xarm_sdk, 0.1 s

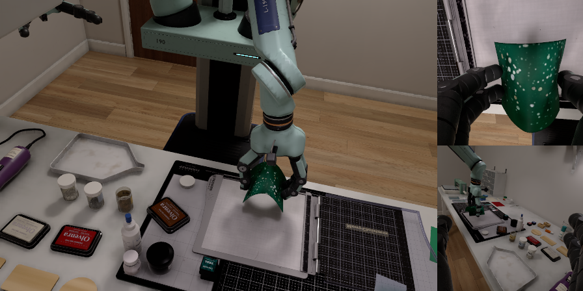R 539 -302 304, 60 79 -7, 80 -60 11, 152, tips 0 -92 177, 15 90 178, -15 90 178. L 720 311 76, 2 15 -99, 2 -99 -15, 72, tips 0 75 176, 15 -19 178, -15 -19 178. Camera 1329 292 690, -75 -15 -65, -25 97 5
right.set_servo_cartesian([539.4, -301.9, 303.7, 121.4, -82.3, 111.6])
right.set_gripper_position(850)
right.move_thumb(0.0, -91.8, 176.7)
right.move_index(15.2, 90.1, 178.2)
right.move_middle(-15.2, 90.1, 178.2)
left.set_servo_cartesian([720.4, 311.5, 75.9, -171.2, -1.1, 0.9])
left.set_gripper_position(402)
left.move_thumb(0.0, 75.4, 176.3)
left.move_index(15.2, -19.2, 178.4)
left.move_middle(-15.2, -19.2, 178.4)

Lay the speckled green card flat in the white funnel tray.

right.set_servo_cartesian([539.3, -302.1, 303.7, 121.2, -82.3, 111.8])
left.set_servo_cartesian([717.5, 264.7, 79.2, -171.5, -1.2, 0.9])
left.set_gripper_position(396)
left.move_thumb(0.0, 75.0, 176.7)
left.move_index(15.2, -18.7, 178.2)
left.move_middle(-15.2, -18.7, 178.2)
